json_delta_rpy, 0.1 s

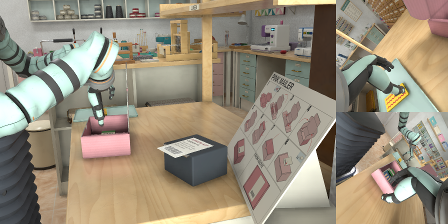R 423 -199 923, 7 10 -99, -14 99 9, 34, tips 13 16 105, 17 63 105, 3 63 105. L 418 303 871, 0 0 -100, -100 -1 0, 55, tips 13 -6 105, 18 -73 105, 3 -73 105. Base. Camera 458 -1001 1142, 17 95 -26, 98 -18 -3

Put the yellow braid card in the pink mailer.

{"left": {"position": {"x": -3.1, "y": 20.2, "z": -5.6}, "rotation": {"roll": 0.0, "pitch": 0.0, "yaw": 0.7}}}
